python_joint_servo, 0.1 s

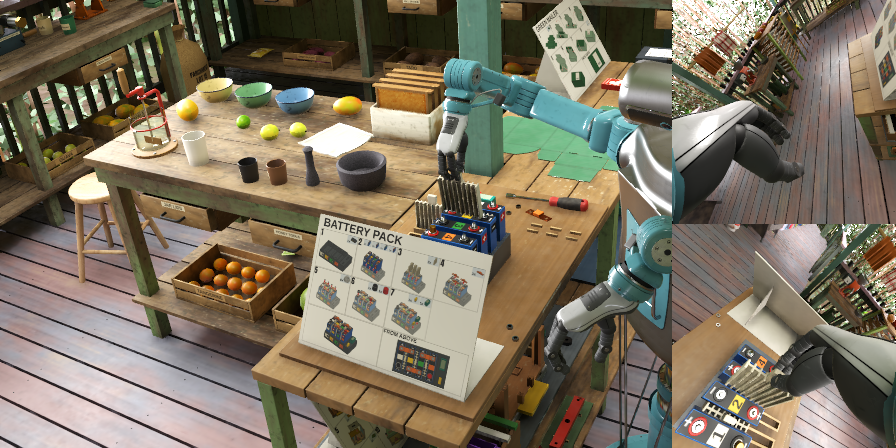R joints 107 60 -66 102 102 -92 1, 466 -273 1161, -11 -12 -99, 69 71 -16, 5, tips 14 36 124, 20 55 126, 5 57 125. L joints 6 106 29 106 99 -76 24, 449 431 1195, 0 0 -100, -100 -1 0, 43, tips 15 -18 125, 21 -76 126, 5 -76 126. Torso joints 289. Base. Camera 826 1328 2036, -4 -86 -51, -99 12 -12
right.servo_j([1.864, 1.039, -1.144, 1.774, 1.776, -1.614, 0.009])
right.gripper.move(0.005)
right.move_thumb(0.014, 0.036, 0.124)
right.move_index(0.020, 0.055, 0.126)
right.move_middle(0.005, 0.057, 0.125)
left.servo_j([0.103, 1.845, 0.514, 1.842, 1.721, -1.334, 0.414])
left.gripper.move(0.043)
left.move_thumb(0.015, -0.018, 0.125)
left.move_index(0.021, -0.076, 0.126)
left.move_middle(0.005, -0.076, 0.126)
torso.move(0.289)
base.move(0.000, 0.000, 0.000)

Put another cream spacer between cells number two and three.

right.servo_j([1.835, 1.057, -1.148, 1.804, 1.762, -1.585, 0.012])
right.gripper.move(0.000)
right.move_thumb(0.017, 0.055, 0.117)
right.move_index(0.020, 0.042, 0.121)
right.move_middle(0.004, 0.050, 0.121)
